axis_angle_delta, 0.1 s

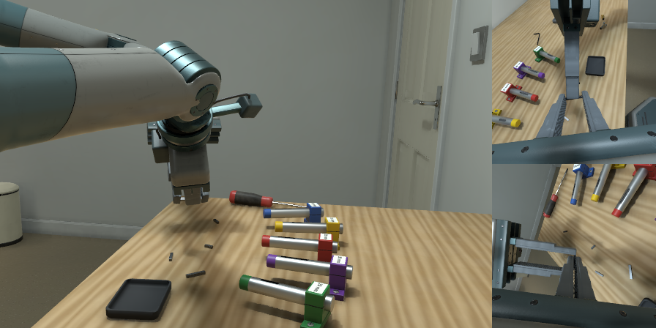R 634 91 904, -8 72 -69, 21 -67 -71, 3. L 628 107 901, 22 -68 -70, -95 -30 0, 34. Camera 755 -579 1088, -5 98 -19, 100 6 2

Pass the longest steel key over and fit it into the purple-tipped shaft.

right position: 0.0 0.0 0.0; rotation: 0.57 -0.75 -0.33 0.1; gripper: 0.0
left position: 0.0 0.0 0.0; rotation: -0.11 0.12 -0.99 0.5; gripper: 4.9
